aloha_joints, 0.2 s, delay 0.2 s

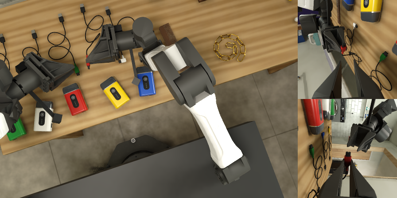R joints 14 61 99 -73 21 93, 490 -17 885, 13 99 2, 1 -2 100, 13. L joints 15 29 117 -20 50 61, 476 45 902, 43 -78 -45, -16 42 -89, 26. Camera 229 -124 1670, 12 -3 -99, -31 -95 -1
[0.260, 0.499, 2.039, -0.341, 0.870, 1.073, 0.35, 0.237, 1.065, 1.732, -1.275, 0.367, 1.626, 0.17]

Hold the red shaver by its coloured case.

[0.345, 0.460, 1.820, 0.262, 1.135, 0.860, 0.68, 0.237, 1.065, 1.732, -1.275, 0.367, 1.626, 0.04]
